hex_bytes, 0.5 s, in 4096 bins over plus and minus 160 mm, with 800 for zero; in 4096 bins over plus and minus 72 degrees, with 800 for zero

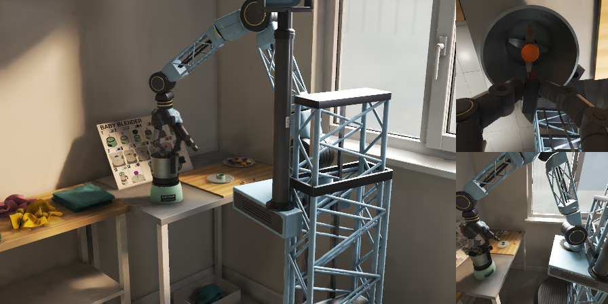R -235 562 2035, 5 100 3, 83 -6 56, 15, tips 0 -20 176, 30 111 168, 0 18 178, -30 105 172. Base. Camera 776, 0 27 96, 100 0 0

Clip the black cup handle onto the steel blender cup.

79B8276A08018027F2FF780088E7BB80078585280073A7938007F8812800800800
